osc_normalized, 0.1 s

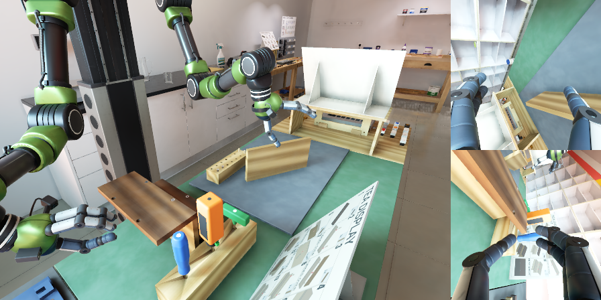R 532 -412 177, 55 81 -21, 28 5 96, 31, tips 0 -24 145, 12 24 146, -12 24 147. L 674 142 246, 62 44 -65, -57 -32 -76, 126, tips 0 72 145, 12 -71 146, -12 -71 146. Base. Camera 932 -538 534, -55 70 -46, 79 61 -1

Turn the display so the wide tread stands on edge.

[-0.059, -0.098, -0.093, -0.017, -0.058, 0.070, 0.51, 0.000, 0.000, 0.000, 0.000, 0.000, 0.000, 0.000, 0.000, 0.000, 0.012, -0.096, 0.004, 0.039, 0.022, -0.111, -0.99, 0.000, 0.000, 0.000, 0.000, 0.000, 0.000, 0.000, 0.000, 0.000, 0.000, 0.000, 0.000]
